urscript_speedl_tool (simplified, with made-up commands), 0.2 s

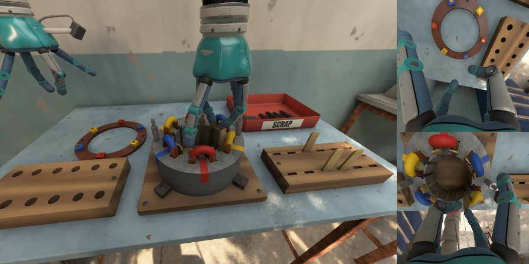R 35 134 226, 3 100 -1, 78 -3 -62, 10, tips 0 -11 122, 78 0 121, 0 12 122, -78 0 120. L -324 110 324, 0 100 -1, 92 0 -39, 30, tips 0 21 123, 96 0 109, 0 -22 123, -92 0 112. Base. Head 0 36. Camera 1127, 0 58 81, 100 0 0

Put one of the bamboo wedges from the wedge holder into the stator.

right: speedl(in_tool([-0.008, -0.125, -0.023, 0.09, 0.01, 0.01]), a=5)
right: rq_move(142)
right: set_thumb([0.000, -0.091, 0.002])
right: set_index([0.035, 0.000, -0.023])
right: set_middle([0.000, 0.089, 0.001])
right: set_ring([-0.038, 0.000, -0.023])
left: speedl(in_tool([0.002, 0.000, 0.000, 0.00, 0.00, 0.00]), a=5)
left: rq_move(195)
left: set_thumb([0.000, 0.000, 0.000])
left: set_index([0.000, 0.000, 0.000])
left: set_middle([0.000, 0.000, 0.000])
left: set_ring([0.000, 0.000, 0.000])
set_base([0.000, 0.000, 0.00])
set_head([0.00, 0.00])
